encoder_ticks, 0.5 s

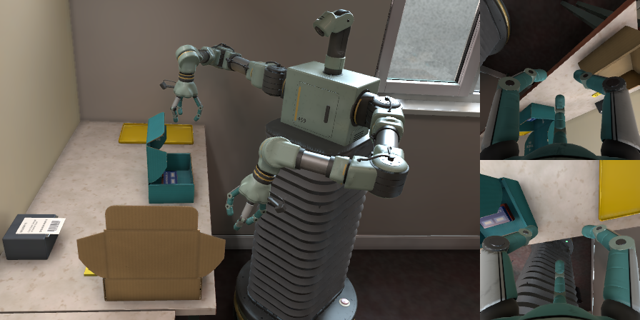R joints 94 106 -82 128 -128 122 -27, 240 -508 973, 3 -2 -100, -99 -11 -2, 79, tips 0 -47 147, 41 23 146, -41 23 146. L joints 85 32 -87 103 -126 86 80, 537 66 915, 20 -26 -94, 83 55 3, 50, tips 0 33 146, 29 -16 147, -29 -17 146. Torso joints 338. Base. Camera 1331 706 1627, -69 -57 -46, -67 74 8
3112,3259,1114,3502,595,3436,1742,79,0,-47,147,41,23,146,-41,23,146,3013,2408,1059,3214,616,3032,2955,50,0,33,146,29,-16,147,-29,-17,146,338,0,0,2048

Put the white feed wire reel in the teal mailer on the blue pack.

3067,3347,1019,3297,619,3269,1354,79,0,-48,147,41,23,146,-41,23,146,3012,2407,1059,3213,615,3030,2954,51,0,33,146,28,-16,147,-28,-16,147,339,0,0,2048
